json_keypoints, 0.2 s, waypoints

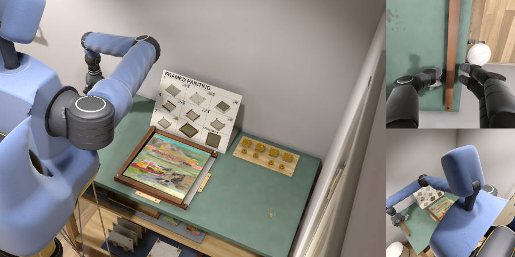R 742 269 62, -1 0 -100, 0 100 0, 38, tips 0 -31 177, 15 29 178, -15 29 178. Base. Camera -646 -862 1571, 66 28 -70, 43 -90 5
{"arm": {"points": [743.4, 269.7, 182.0, 742.3, 240.1, 62.1, 742.5, 298.4, 61.9], "thumb": [0.0, -31.3, 176.7], "index": [15.2, 29.4, 178.0], "middle": [-15.2, 29.4, 177.8]}, "base": [0.0, 0.0, 0.000]}

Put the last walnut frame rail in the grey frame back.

{"arm": {"points": [746.8, 271.5, 167.0, 746.8, 242.1, 47.0, 747.0, 300.7, 47.0], "thumb": [0.0, -32.2, 176.7], "index": [15.2, 29.8, 177.9], "middle": [-15.2, 29.1, 177.8]}, "base": [0.0, 0.1, 0.000]}
